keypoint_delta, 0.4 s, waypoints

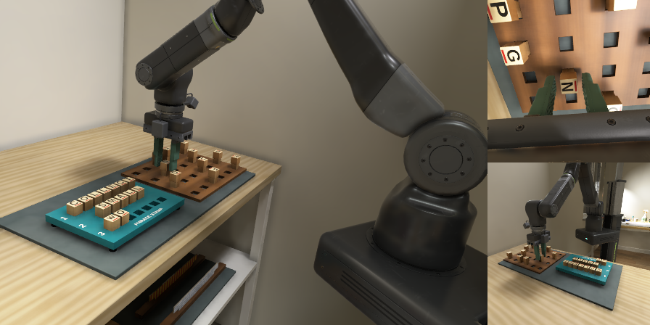R -146 357 911, 0 100 0, 91 0 -42, 33. Base. Camera 403, 5 34 94, 99 -13 0

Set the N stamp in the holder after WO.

R500499500530500487470500514 B500500500
